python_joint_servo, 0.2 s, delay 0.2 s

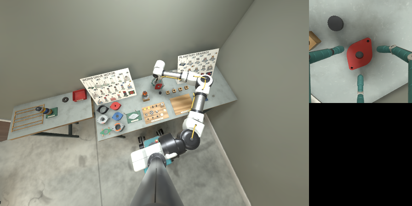R joints 96 47 -104 98 90 -78 32, 626 -257 38, 0 0 -100, 95 32 0, 84, tips 0 -49 199, 42 24 200, -42 24 199. Torso joints 314. Base. Camera 87 -26 1013, 34 -12 -93, -33 -94 0
arm.servo_j([1.676, 0.814, -1.810, 1.706, 1.564, -1.361, 0.566])
arm.gripper.move(0.084)
arm.move_thumb(0.000, -0.049, 0.199)
arm.move_index(0.042, 0.024, 0.200)
arm.move_middle(-0.042, 0.024, 0.199)
torso.move(0.314)
base.move(0.000, 0.000, 0.000)

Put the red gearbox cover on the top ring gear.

arm.servo_j([1.643, 0.809, -1.818, 1.693, 1.539, -1.332, 0.564])
arm.gripper.move(0.085)
arm.move_index(0.041, 0.024, 0.200)
